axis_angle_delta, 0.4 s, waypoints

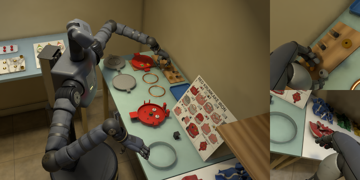R 450 -400 213, 0 0 -100, 99 17 0, 96, tips 15 -12 123, 21 106 124, 4 106 125, -13 107 122, -28 104 102. L 499 534 69, -1 -1 -100, -94 -33 1, 34, tips 15 -22 124, 24 -71 125, 6 -71 125, -10 -40 66, -21 -39 60. Base. Camera 559 -1181 1295, -11 74 -66, 98 18 4

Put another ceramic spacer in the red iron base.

right position: 0.1 0.0 0.1; rotation: 0.36 -0.33 0.87 0.6; thumb: 0.0 0.0 0.0; index: 0.0 0.0 0.0; ring: 0.0 0.0 0.0; little: 0.0 0.0 0.0
left position: 0.2 0.9 0.0; rotation: 0.04 -0.10 -0.99 3.7; gripper: 3.4; thumb: 0.0 -0.1 0.0; index: 0.0 0.0 0.0; middle: 0.0 0.0 0.0; ring: 0.0 0.0 0.0; little: 0.0 0.0 0.0
base: 0.0 0.0 0.0
